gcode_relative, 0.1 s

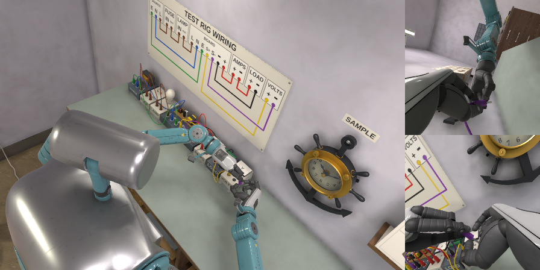R 564 -63 165, 24 92 -30, 97 -25 0, 13, tips 17 27 106, 17 67 108, 6 44 74. L 562 -58 189, 41 -58 -71, 21 81 -54, 0, tips 15 -34 124, 16 -55 126, 6 -44 63. Base. Camera -79 -393 1136, 52 44 -73, 75 -65 13

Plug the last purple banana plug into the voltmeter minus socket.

T1 G91 G1 X-0.2 Y-1.6 Z0.5 A0.0 B0.0 C0.0 S13.5
T2 G91 G1 X0.0 Y0.0 Z0.0 A0.0 B0.0 C0.0 S0.0
